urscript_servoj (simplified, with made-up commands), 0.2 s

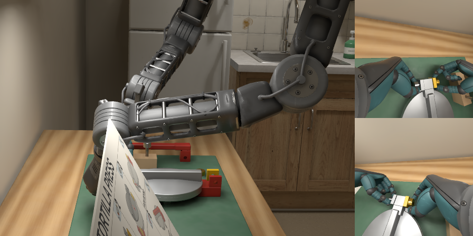R joints 4 33 -54 99 7 -36 100, 392 -39 49, -2 71 -70, 90 -30 -33, 10, tips 14 27 124, 15 61 125, 7 44 68, -10 40 60. L joints 17 13 -33 70 53 -73 27, 418 37 48, -67 -49 -56, -72 23 66, 6, tips 15 -31 124, 16 -60 125, 6 -44 67, -10 -41 59. Torso joints 679. Base. Camera 742 1114 496, -38 -89 -25, -92 38 4
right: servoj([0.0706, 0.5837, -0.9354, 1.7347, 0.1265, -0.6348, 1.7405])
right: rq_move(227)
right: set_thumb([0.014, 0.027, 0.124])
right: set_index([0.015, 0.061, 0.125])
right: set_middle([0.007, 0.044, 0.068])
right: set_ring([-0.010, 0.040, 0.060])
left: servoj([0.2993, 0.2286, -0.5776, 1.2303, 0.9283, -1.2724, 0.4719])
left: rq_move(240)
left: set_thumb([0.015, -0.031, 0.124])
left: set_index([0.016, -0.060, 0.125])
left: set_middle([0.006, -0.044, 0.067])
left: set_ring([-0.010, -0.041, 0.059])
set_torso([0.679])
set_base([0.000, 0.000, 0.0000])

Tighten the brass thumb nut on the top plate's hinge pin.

right: servoj([0.2496, 0.6250, -1.0316, 1.6582, 0.6452, -0.7020, 1.6037])
right: rq_move(255)
right: set_thumb([0.017, 0.049, 0.118])
right: set_index([0.018, 0.042, 0.118])
right: set_middle([0.007, 0.044, 0.065])
right: set_ring([-0.010, 0.041, 0.057])
left: servoj([0.1477, 0.2907, -0.5388, 1.4090, 0.9208, -1.0409, 0.3330])
left: rq_move(255)
left: set_thumb([0.017, -0.052, 0.117])
left: set_index([0.020, -0.041, 0.118])
left: set_middle([0.006, -0.044, 0.065])
left: set_ring([-0.010, -0.042, 0.057])
